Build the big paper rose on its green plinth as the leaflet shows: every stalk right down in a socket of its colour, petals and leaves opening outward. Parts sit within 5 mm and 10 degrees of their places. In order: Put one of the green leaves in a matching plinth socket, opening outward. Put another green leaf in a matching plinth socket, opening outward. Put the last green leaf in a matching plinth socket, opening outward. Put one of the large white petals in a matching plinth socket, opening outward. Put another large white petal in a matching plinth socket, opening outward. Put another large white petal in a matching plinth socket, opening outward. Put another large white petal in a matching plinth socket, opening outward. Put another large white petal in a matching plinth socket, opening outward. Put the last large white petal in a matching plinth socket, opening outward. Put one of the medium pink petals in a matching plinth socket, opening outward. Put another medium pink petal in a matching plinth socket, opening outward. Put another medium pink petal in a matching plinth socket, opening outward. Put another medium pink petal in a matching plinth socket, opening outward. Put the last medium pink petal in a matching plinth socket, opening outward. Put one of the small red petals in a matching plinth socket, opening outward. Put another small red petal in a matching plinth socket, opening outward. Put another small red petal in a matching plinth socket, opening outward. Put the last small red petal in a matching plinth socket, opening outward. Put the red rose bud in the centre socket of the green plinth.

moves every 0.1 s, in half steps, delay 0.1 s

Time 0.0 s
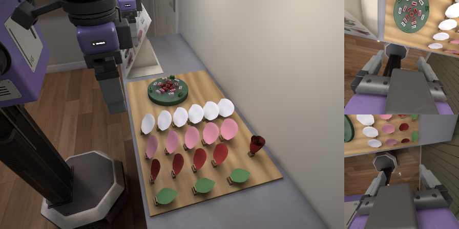C545 R474556324500600500530500405094e402486364 L465572419500600500530500405094e395494460

hold
R500502498
R503514491498502502500e508496487
R507534479499504504500e519492465
R514558463497508507500e531488438
R521582454497508509500e541490415
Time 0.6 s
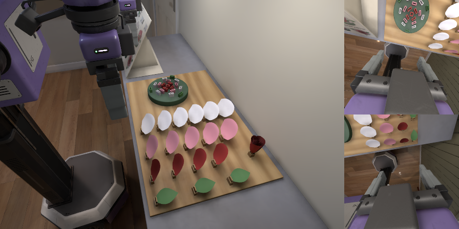C545 R475561321498600499528500404094e404485359 L465572420500600500530500405094e395494460

R527600451495508507500e548494395
R534612456496504503500e553502384
R537616466497502496500e550510381
R539610480501498492500e547518385
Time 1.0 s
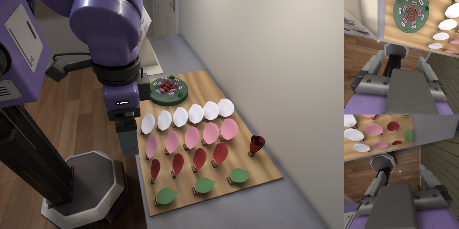C545 R480579313495600497525499403094e413485340 L465572419500600500530500405094e395494460

R537598492504498489500e538524397
R533576501504498489500e529524416
R525552504504498489500e519520440
R515528504
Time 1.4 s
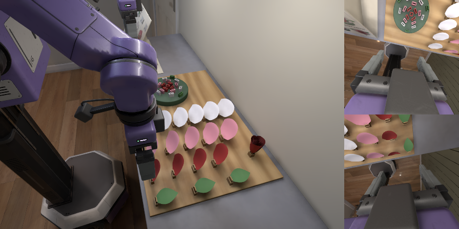C545 R486594312500600500526500403094e419489325 L465572419500600500530500405094e395494460

hold
hold
hold
hold
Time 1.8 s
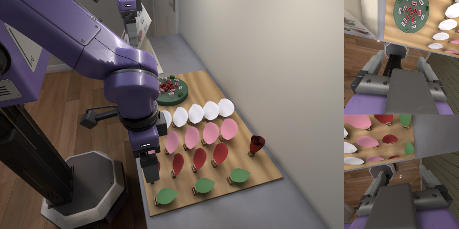C545 R487595312502600500526500403094e420489323 L465572419500600500530500405094e395494460

R500506498500500500460 L492500503
R498532486500500500460 L458504515
R494564473500500500460 L418506531
R490588463500500500460 L387508542e415460554
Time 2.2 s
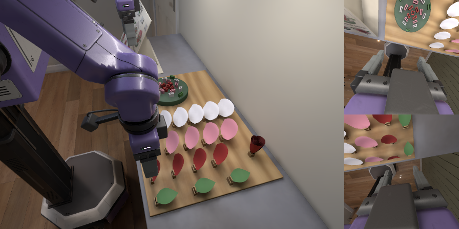C545 R487600310502600500526500403052e422491322 L460572421500600500530500405094e391492463

R490596463 L376510546e417472580
R490598463 L374510546e427490603
R493596467 L376512548e436508619
R496586472 L378512549e441524625
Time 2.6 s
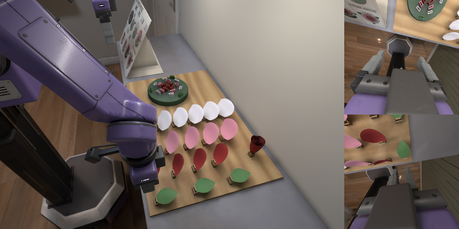C545 R485617304501600501526500403021e431498316 L438574429501600500530499405094e377488479

R497570480 L376512548e441540627
R498544488 L374510546e443554624
L382510545e445562614
R500504500 L416508533e462548579
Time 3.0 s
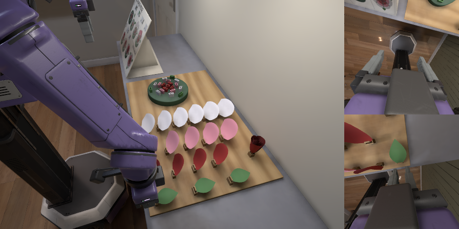C545 R484626301502600501526500403021e435504313 L417576437501600500530499405094e366496500

hold
hold
hold
hold
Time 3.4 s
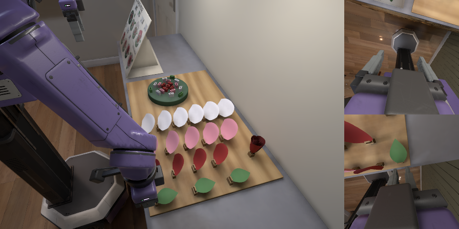C545 R485626301502600500526500403021e436504313 L412577439500600500530500405094e364500505

R504518499
R507532503500498500497
R509534503
R510522502
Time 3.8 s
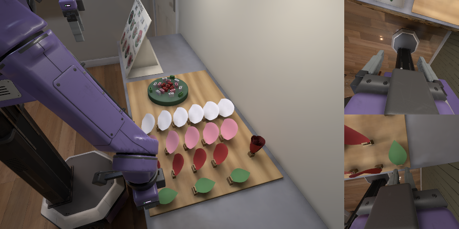C545 R485630301502600500527500404018e438507313 L412577439500600500530500405094e364500505

R508508501
hold
hold
R502498500500500500496
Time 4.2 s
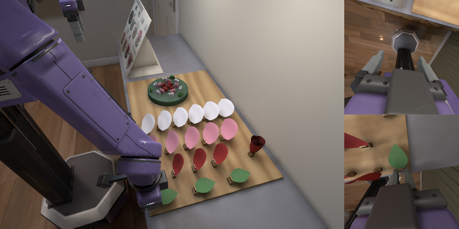C545 R486631301502600500527500404018e439507313 L412577439500600500530500405094e364499505

R500500500 L500500500
R500500500500500500496
hold
R502500500
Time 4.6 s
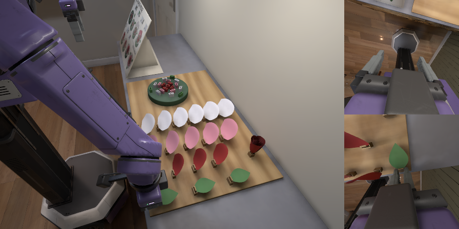C545 R486631302501600501527500404014e439507313 L412577439500600500530500405094e364499505

R502500500500500500496
hold
hold
R502490500501500496500
R500478498503500491500
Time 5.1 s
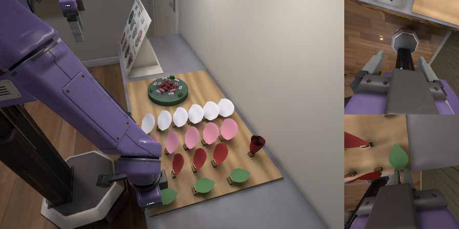C545 R486631302501600501527500404014e439507312 L412577439500600500530500405094e364500505

R500460498
R500442500
R500418510500492498500
R498398527500482500500
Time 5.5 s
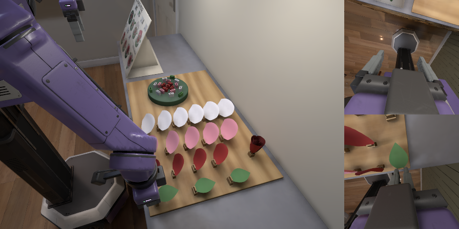C545 R486622302505600502528500404014e433502312 L412577439500600500530500405094e364499505

R497400557500458500500
R495418586500436502500
R494444606500418502500
R494464614500412502500
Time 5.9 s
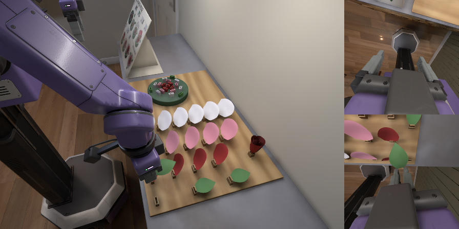C545 R485607314504600503557500418013e423494316 L411577439500600500530500405094e364499505

R496480614502412500500
R494490614502412500500
R494494614502412500500
R494496616502412500500
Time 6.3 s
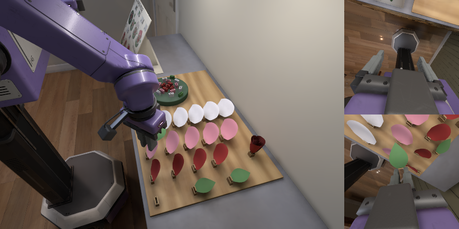C545 R485605334502600505591500458013e423493316 L412577439500600500530500405094e364499505

R494500616502412500500
R494504614502412500500
R494506614502412500500
R494508614502412500500
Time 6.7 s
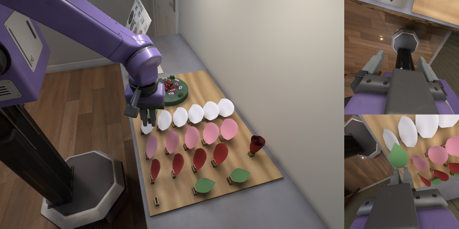C545 R483605354499600505599500510013e429496319 L412577439500600500530500405094e364499505

R493508612502412500500
R493510612504412499500
R493512612504412501500
R496514614502412502500
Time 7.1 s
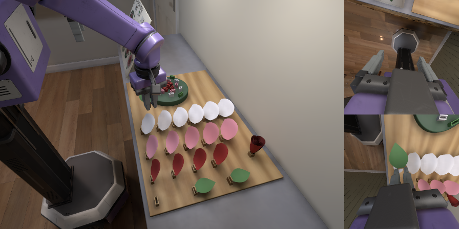C545 R482607373496600505580501559013e437501324 L412577439500600500530500405094e364499505

R496516614502414500500
R496518614502414500500
R493520612502414500500
R493520612502412500500
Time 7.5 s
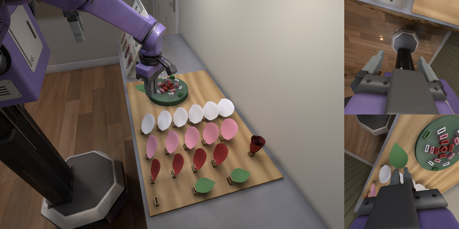C545 R481609393493600502540501592013e446508334 L412577439500600500530500405094e364499505

R493522612502412500500
R495526610502414500500
R495528598502424500500
R496528580502440500500
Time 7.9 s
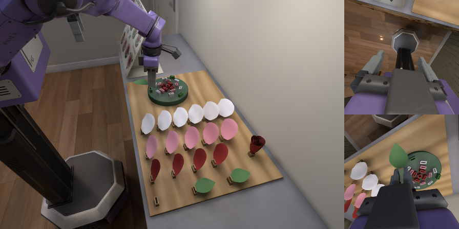C545 R480614412493600499489501599013e453517347 L412577439500600500530500405094e364499505

R498520549502462500500
hold
hold
hold
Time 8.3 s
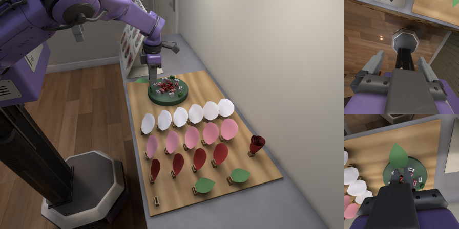C545 R480616418493600498473500596013e454521352 L412577439500600500530500405094e364499505

hold
Re505508493
Re513522482
Re523540468
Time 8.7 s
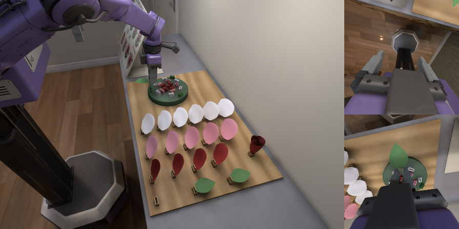C545 R480616418493600498473500596013e455522351 L412577439500600500530500405094e364500505

Re529554463
Re528562461
Re523560466
hold
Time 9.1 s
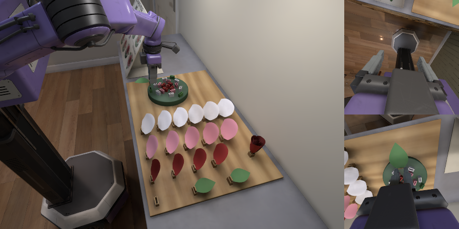C545 R480616418493600498473500596013e459531344 L412577439500600500530500405094e364500505

hold
R500500500
hold
hold
R500516502
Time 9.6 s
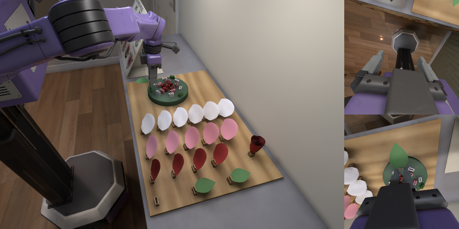C545 R480616418493600498473500596013e460534343 L412577439500600500530500405094e364500505

R502532502498500502500
R500542502
R502538502500502500500
R500532502501502494500
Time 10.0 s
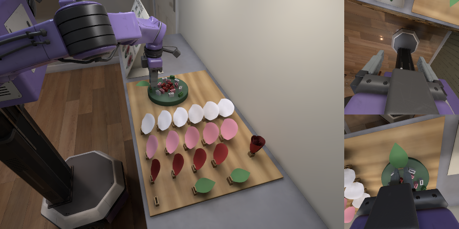C545 R480622418492600498473500596014e461537345 L412577439500600500530500405094e364500505

R500526498502500490500
R500516500e501504494
R500508500e501504494
R500506500500500498500e502506498
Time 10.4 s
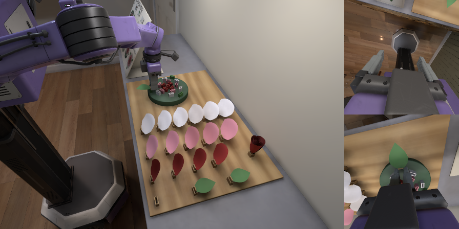C545 R480625418497600499473500596013e461537345 L411577439500600500530500405094e364500505

hold
hold
hold
R500504500
R500502500500500500510
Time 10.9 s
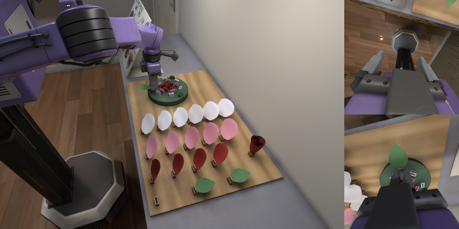C545 R480625418497600499473501596013e461537345 L411577439500600500530500405094e364500505

R500500500500500500508
hold
R502488502
R508476497500506500500
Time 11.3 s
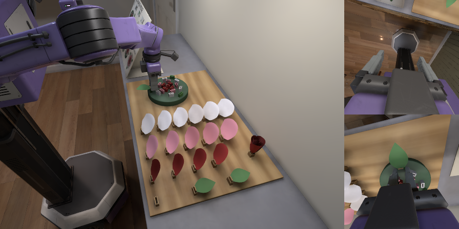C545 R480624418497600498473501596021e461537344 L412577439500600500530500405094e364500505

R517462465500530500500
R523458430500560500500
R529460400502580500500e484458411
R529462390500590500500e477458406
